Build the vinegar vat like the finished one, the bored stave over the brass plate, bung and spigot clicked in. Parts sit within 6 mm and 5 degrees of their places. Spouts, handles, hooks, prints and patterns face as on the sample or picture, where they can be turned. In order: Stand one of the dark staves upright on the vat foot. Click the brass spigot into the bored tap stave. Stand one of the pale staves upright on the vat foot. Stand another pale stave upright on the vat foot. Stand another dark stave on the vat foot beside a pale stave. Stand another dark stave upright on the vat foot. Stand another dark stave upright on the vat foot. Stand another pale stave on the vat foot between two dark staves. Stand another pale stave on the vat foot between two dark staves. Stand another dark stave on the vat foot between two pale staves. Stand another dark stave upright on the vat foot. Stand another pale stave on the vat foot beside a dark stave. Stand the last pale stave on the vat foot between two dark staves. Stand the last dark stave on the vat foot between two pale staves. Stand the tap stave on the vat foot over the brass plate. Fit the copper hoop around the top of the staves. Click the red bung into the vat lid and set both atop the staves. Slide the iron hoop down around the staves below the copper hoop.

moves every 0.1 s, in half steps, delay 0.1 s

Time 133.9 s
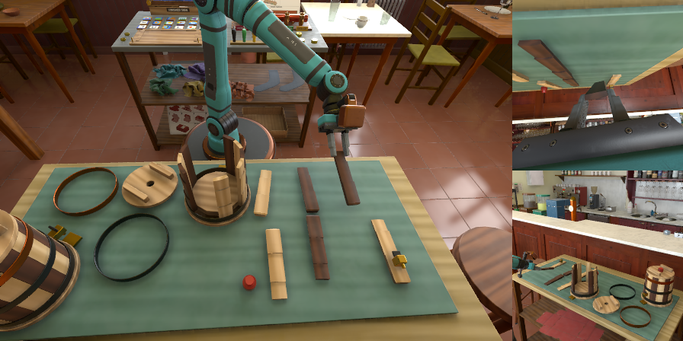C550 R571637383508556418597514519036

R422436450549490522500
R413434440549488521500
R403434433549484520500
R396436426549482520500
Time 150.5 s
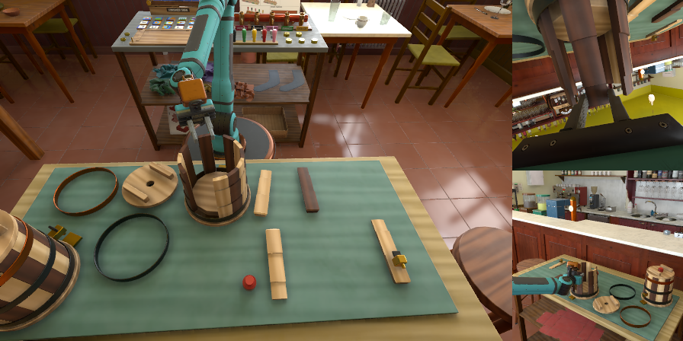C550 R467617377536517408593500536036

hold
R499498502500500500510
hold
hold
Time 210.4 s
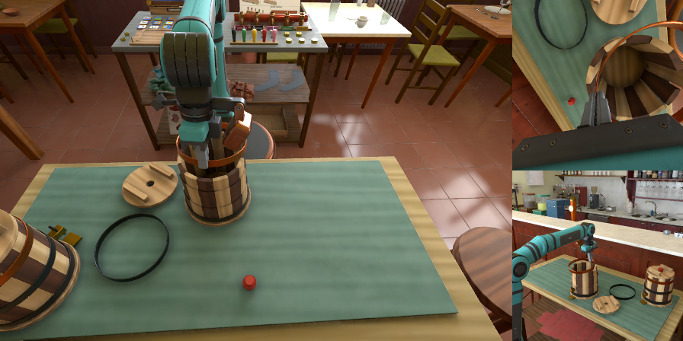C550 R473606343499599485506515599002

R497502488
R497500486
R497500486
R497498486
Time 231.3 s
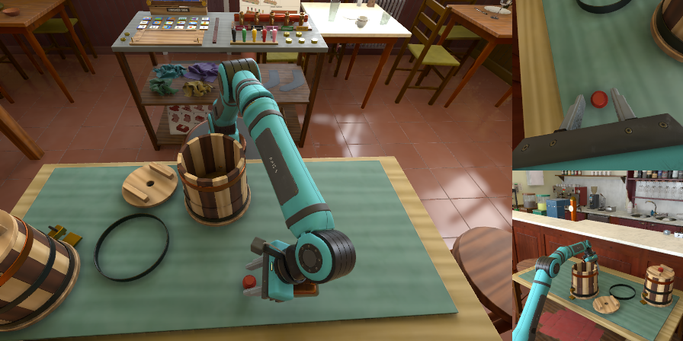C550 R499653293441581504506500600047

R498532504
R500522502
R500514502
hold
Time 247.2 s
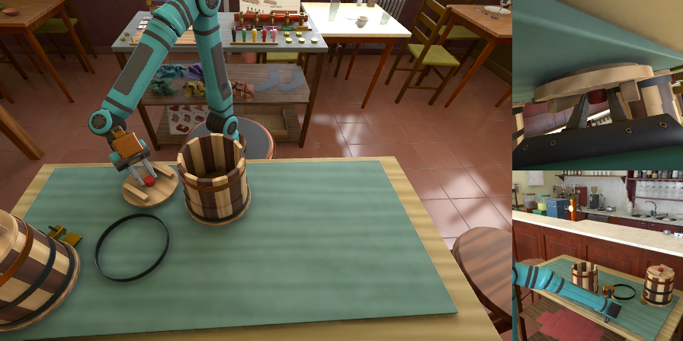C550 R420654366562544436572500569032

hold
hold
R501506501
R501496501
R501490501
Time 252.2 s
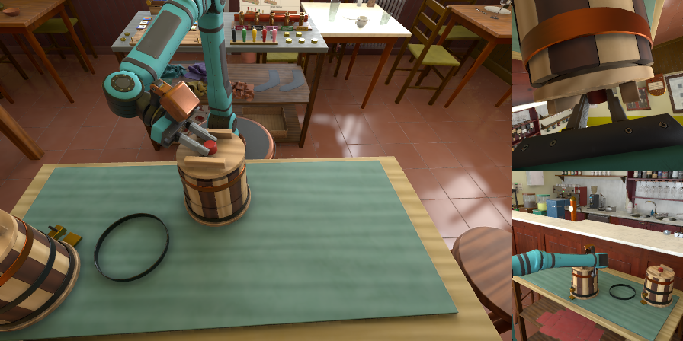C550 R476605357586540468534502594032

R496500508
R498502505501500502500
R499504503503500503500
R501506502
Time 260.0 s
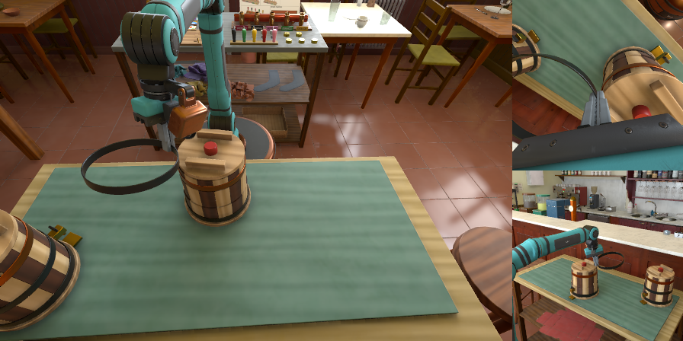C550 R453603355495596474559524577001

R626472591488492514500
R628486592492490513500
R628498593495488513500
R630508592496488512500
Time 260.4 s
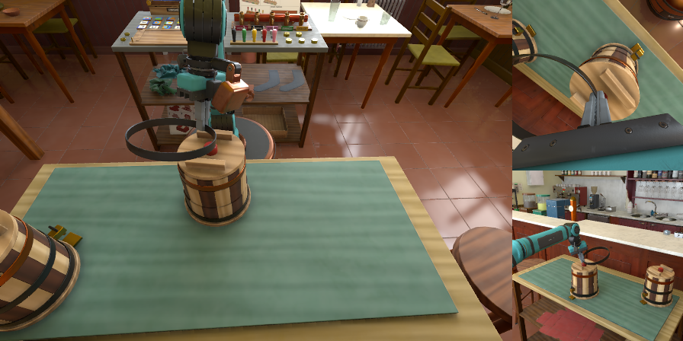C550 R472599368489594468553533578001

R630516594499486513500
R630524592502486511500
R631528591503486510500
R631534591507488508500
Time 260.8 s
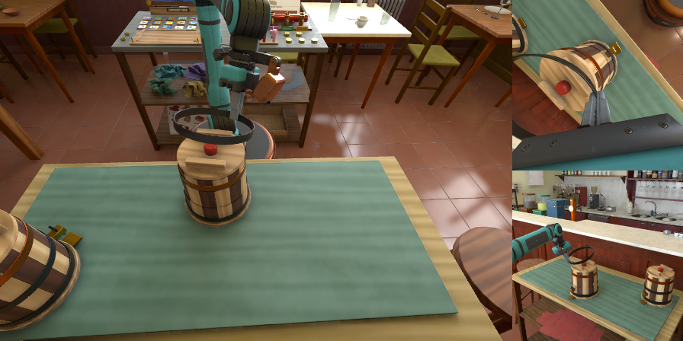C550 R491601382485593467545536581001

R630540588509488504500
R629548589513490503500
R627560585514492497500
R621576582520494495500
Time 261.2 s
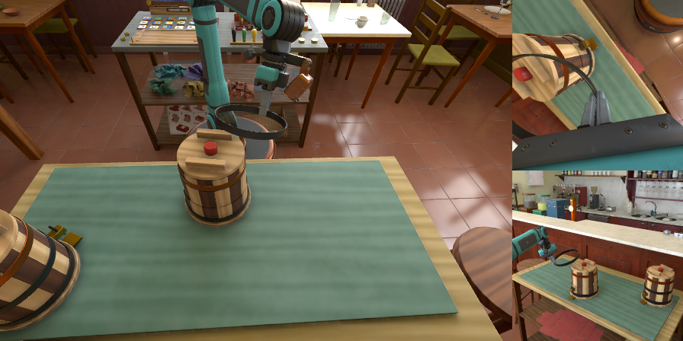C550 R511607395484594470540534585001

R607598572524496489500
R589618561527500486500
R568638547528504484500
R547650534530506483500
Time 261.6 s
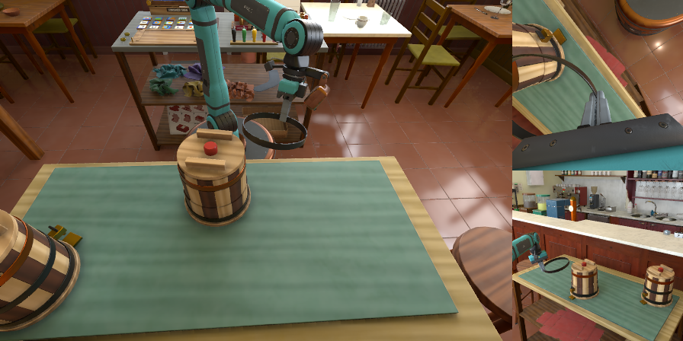C550 R525620404488597479539524589001

R531654521528508483500
R517656512526510484500
R510638507518508487500
R503606505
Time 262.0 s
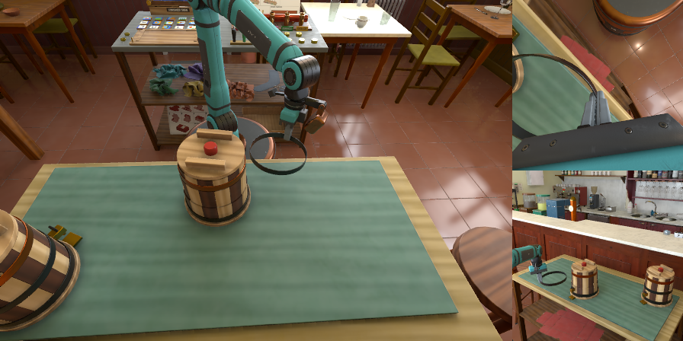C550 R532646408497600495544506590001

R499570503
R499540503
R499522503
hold
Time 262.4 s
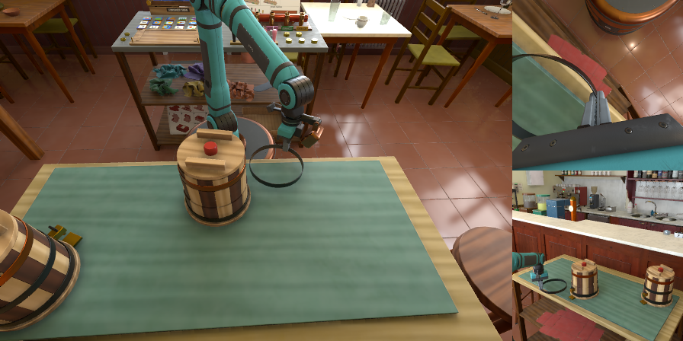C550 R532657409499600499545501589001

R499504503
hold
hold
hold
R498504501500502500500
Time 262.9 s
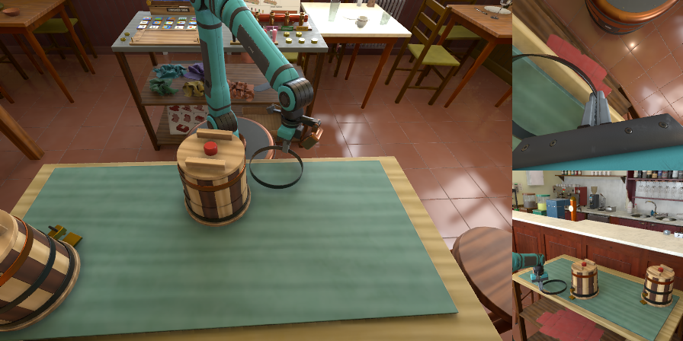C550 R532659409499600499545502589001

R498510501502502499500
R498514501
R499512503502502499500
R499508503
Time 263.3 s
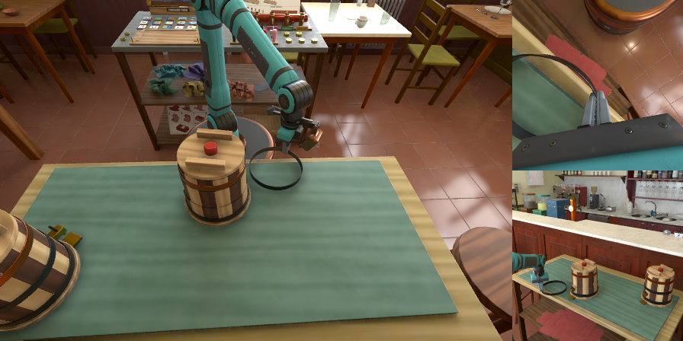C550 R532660409500600500546500589001

R499504503500502500527
R499502503500500500500
hold
hold
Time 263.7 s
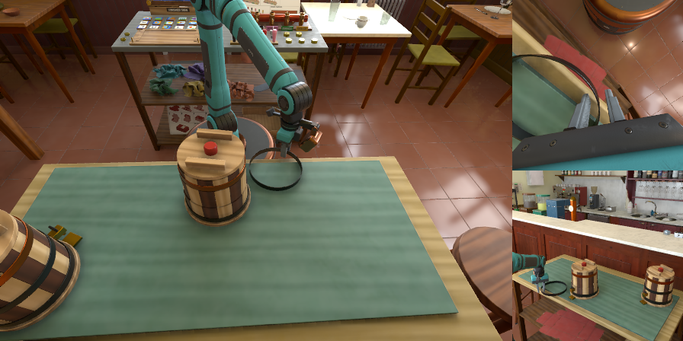C550 R532661409500600500547500588028

hold
R498496501493500504500
R498496501486500507500
R498494501473500512500
R498494501462500518500
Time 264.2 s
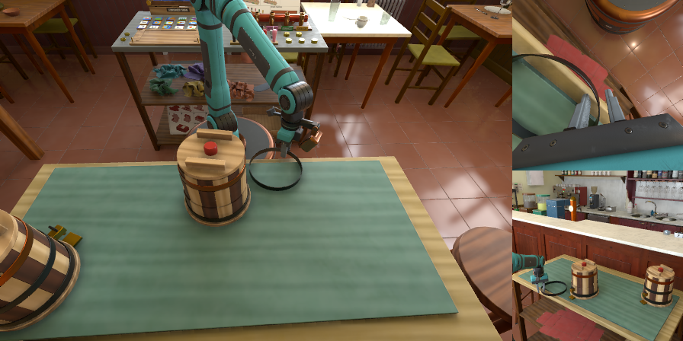C550 R532661409498600496546504589028

R498494501455500521500
R498494501451500523500
R498496501452500525500
R499494503452500525500
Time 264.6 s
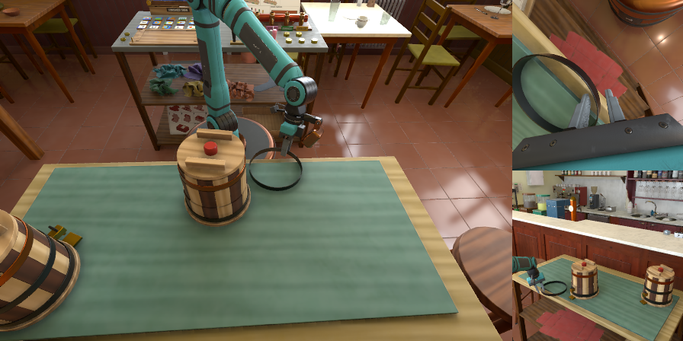C550 R532661408487596475545528585028

R501494502452498525500
R501494502450498524500
R500494500449498524500
R500494500449500524500
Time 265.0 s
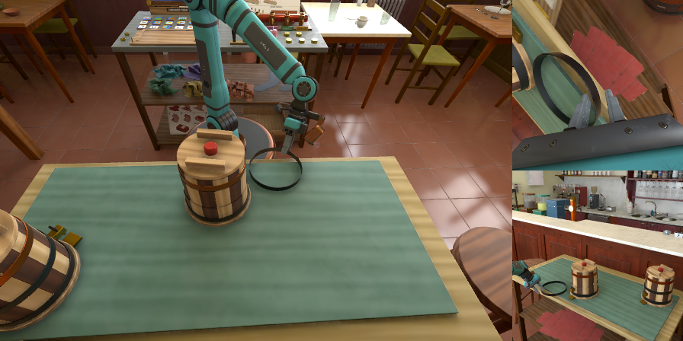C550 R532661408475584452539554575028

R500494500452500525500
R501494502452500525500
R499494503452498525500
R499492503449498524500
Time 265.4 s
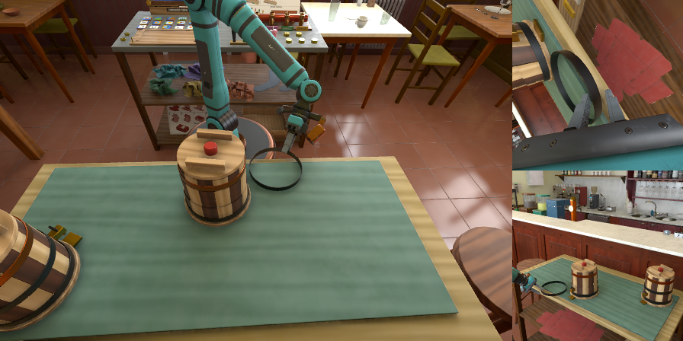C550 R532660408465566433530575558028

R499494503450498526500
R501494502450500526500
R501496502452500525500
R501494502452500525500
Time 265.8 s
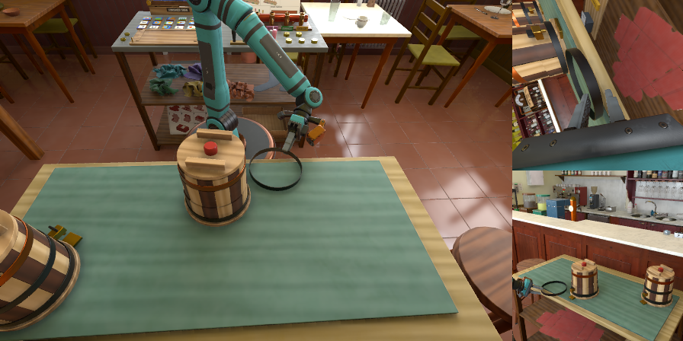C550 R532660408458542419519591537028

R499494503452500525500
R500494504452498525500
R500496504457500522500
R502496504464498518500
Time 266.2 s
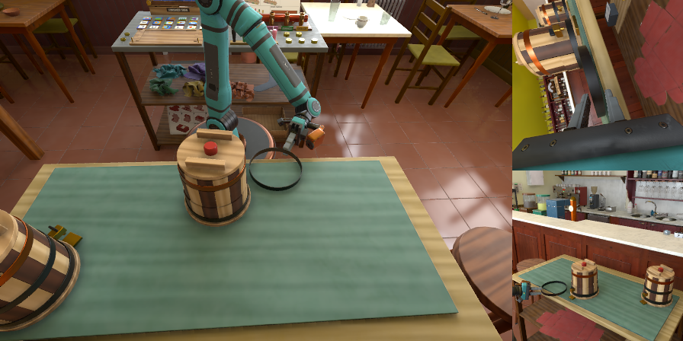C550 R532659408455516412507599514028

R499496503475500512500
hold
hold
hold
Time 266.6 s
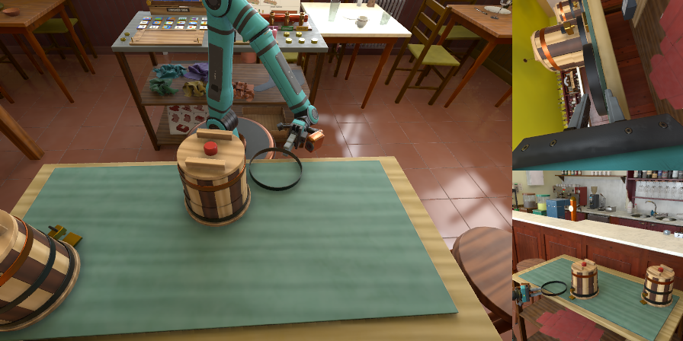C550 R532659408455501411500600501028

R499498503498500501500
hold
hold
hold
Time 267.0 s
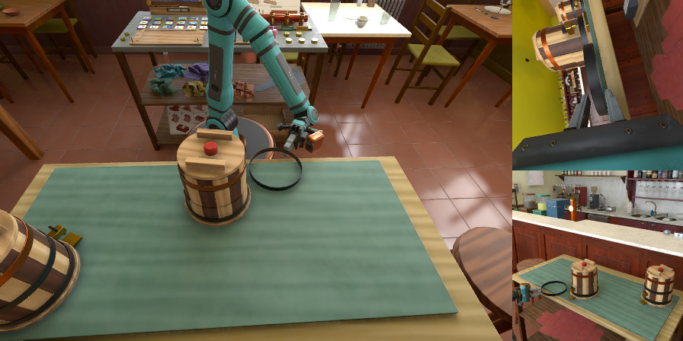C550 R532659408455500411500600500028

hold
R499498502500500500492
hold
R500498502500500500492
hold
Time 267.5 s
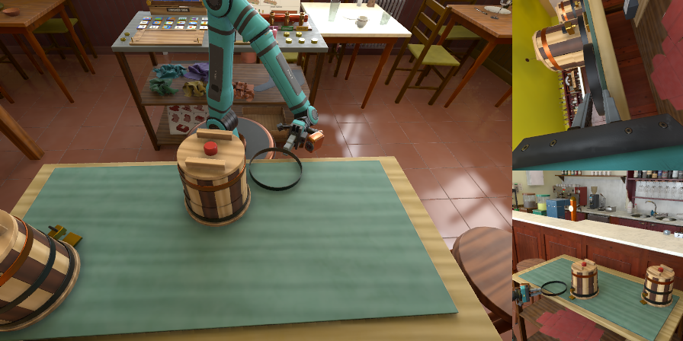C550 R532659408455500411500600500019

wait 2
R499496502500500500492
R499494502
R500490503
R499486502
R499484502
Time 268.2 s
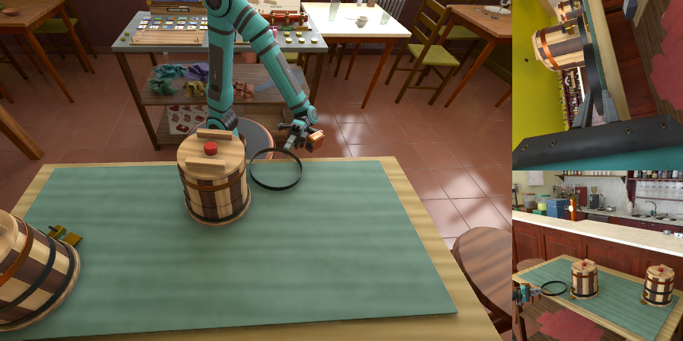C550 R532659408455501411500600501018

R499484503
R499484503
hold
hold
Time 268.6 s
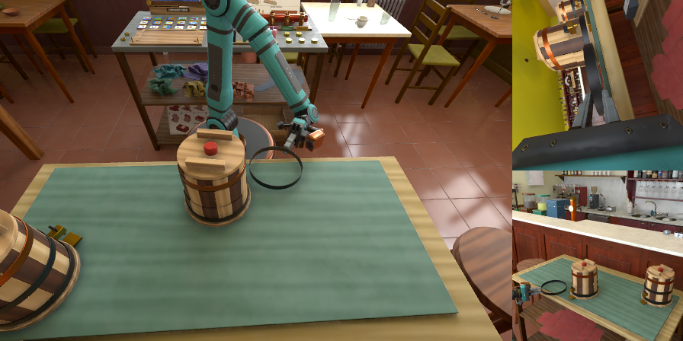C550 R532657408455501411500600501018

R499494502498500501500
hold
hold
R499492502
R499488502498500501500
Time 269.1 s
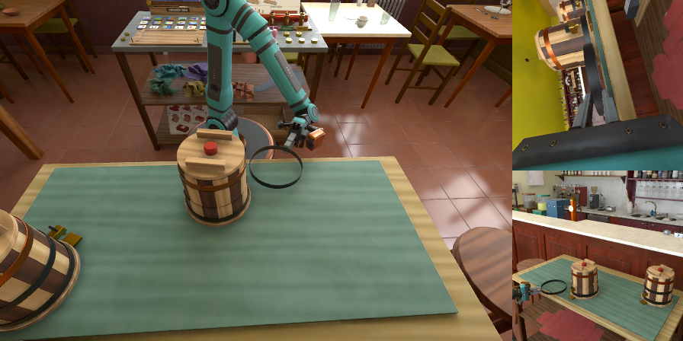C550 R532656408455501411500600501018

R498478502
R500466502
R504442500496502502500
R508418497495502504500
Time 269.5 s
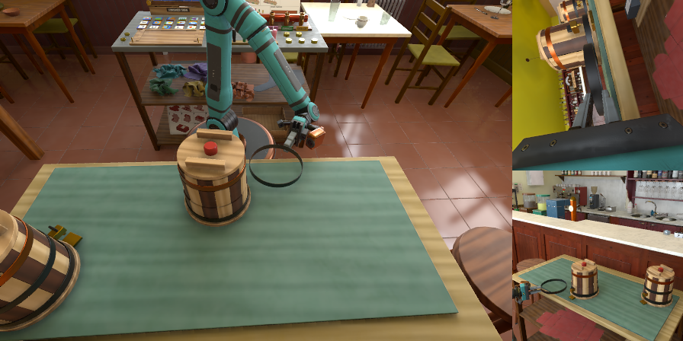C550 R532654409455500411500600500018

R512392494494504505500
R511374491492504506500
R507358485491506508500
R501348479490506507500
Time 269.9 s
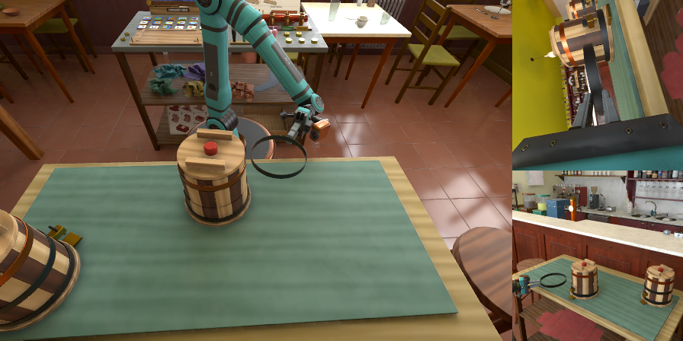C550 R534641408453498412498600498018

R486344469492508509500
R472346460493510507500
R449356449494514506500
R430368440496516502500
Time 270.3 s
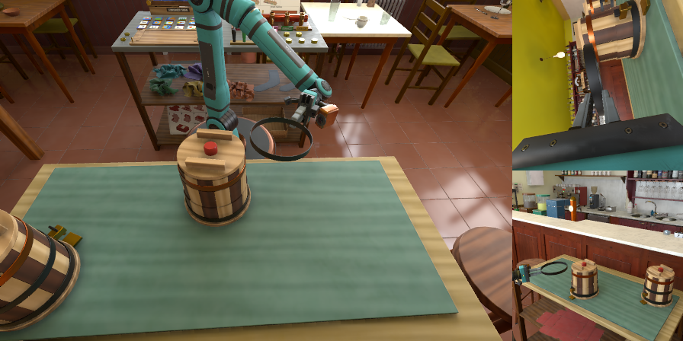C550 R533622404450493413495600495018

R408390432498518499500
R392408427500518497500
R378432424504518495500
R371450421505518494500
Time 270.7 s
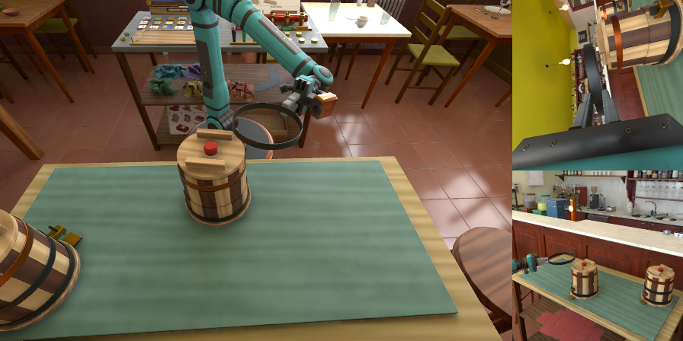C550 R521601393442493419494600495018

R370468424506518492500
R375484428506518492500
R388498438505516491500
R406508450503514493500
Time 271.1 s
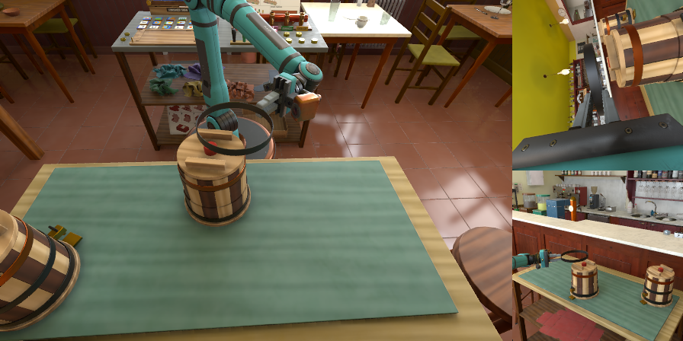C550 R502595381435497424497600499018

R436520467
R464526484
R486526494
R496520501500500500500
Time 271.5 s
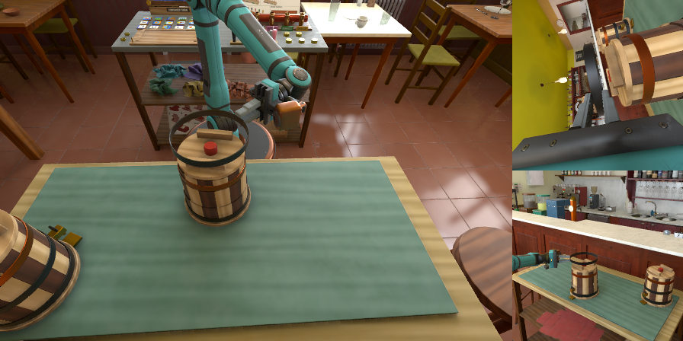C550 R491597374430501428501600501018

R497512502
hold
hold
R499498503
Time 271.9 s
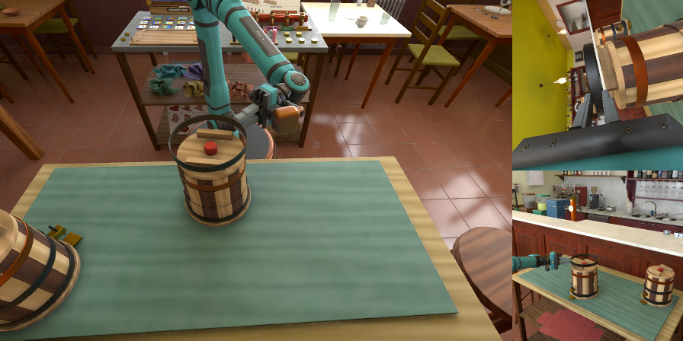C550 R490600374430501428501600501018

hold
hold
R499508506
R500522507
R500538507
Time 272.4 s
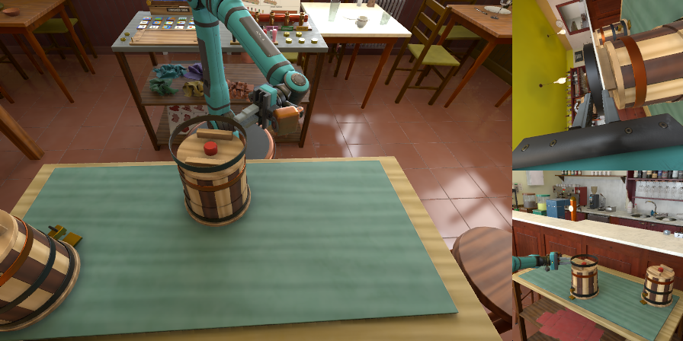C550 R490601374430501428501600501018

R499550506
R498552504
R498546504
R498534504
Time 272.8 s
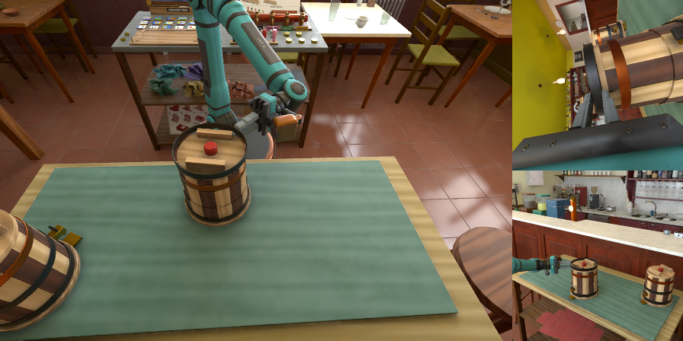C550 R490608375430501428501600501018

R499520503
hold
hold
hold
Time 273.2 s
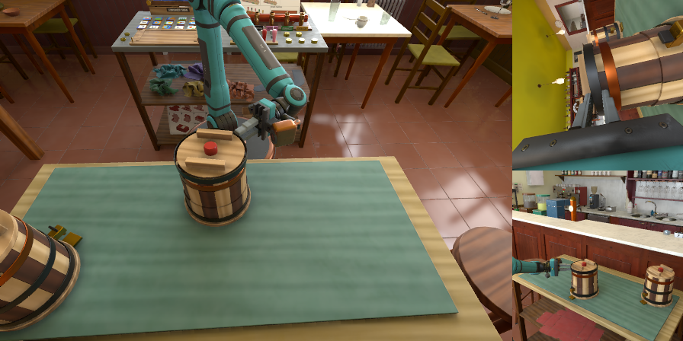C550 R490612375430501428501600501018

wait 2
R497498499500500500500
hold
R497502499502500499500
R497506499
R498510501
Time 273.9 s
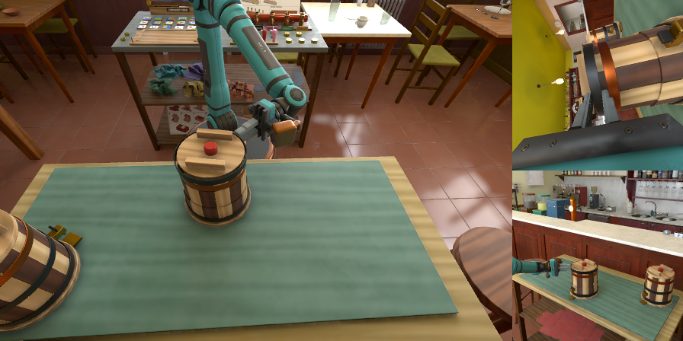C550 R490612374430502428501600502018

R498510501
R499512503
R499510503
R498512504
